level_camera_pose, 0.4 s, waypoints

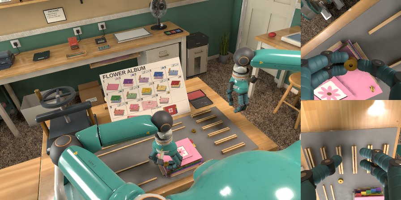R 310 610 745, -1 100 1, 34 1 -94, 30, tips 0 -24 145, 12 23 146, -12 23 147. L -7 705 525, 1 100 0, -95 1 30, 12, tips 0 17 129, 12 -12 130, -12 -13 130. Base. Camera 1638, -6 59 81, 100 10 0
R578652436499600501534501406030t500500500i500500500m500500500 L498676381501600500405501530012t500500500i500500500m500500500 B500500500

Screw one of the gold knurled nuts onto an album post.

R578652436500600500534500406030 L498676381500600500465500593000t500490495i500506497m500507496
